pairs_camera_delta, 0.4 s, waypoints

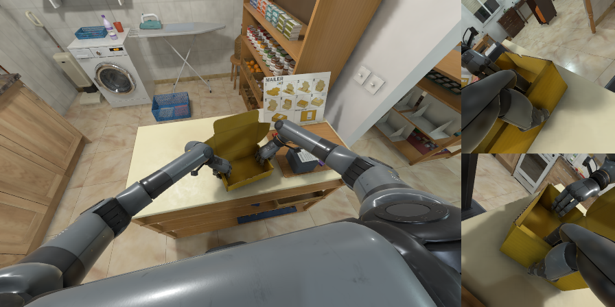R 183 48 834, -1 57 82, -94 29 -21, 4, tips 19 37 125, 24 57 124, 6 58 124, -14 62 121. L -41 115 780, 0 58 82, -100 -5 4, 2, tips 23 -38 123, 25 -61 125, 6 -52 125, -14 -64 123. Base. Head -12 55. Camera 1580, 0 -58 -82

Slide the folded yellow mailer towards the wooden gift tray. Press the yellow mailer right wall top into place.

R: position x=+30 y=-21 z=+17 rotation rx=+0.0 ry=+0.0 rz=-0.6 grip=-4 thumb thumb_x=+3 thumb_y=+18 thumb_z=-6 index index_x=-1 index_y=-8 index_z=-3 middle middle_x=+0 middle_y=-6 middle_z=-3 ring ring_x=+0 ring_y=+0 ring_z=+0 | L: position x=+29 y=-20 z=+17 rotation rx=+0.2 ry=-0.1 rz=+0.0 grip=-2 thumb thumb_x=-1 thumb_y=-19 thumb_z=-7 index index_x=-1 index_y=+11 index_z=-4 middle middle_x=+0 middle_y=+10 middle_z=-5 ring ring_x=+0 ring_y=+0 ring_z=+0 | base forward=+0 left=+0 turn_left=+0.0 | head pan=-0.2 tilt=-0.1
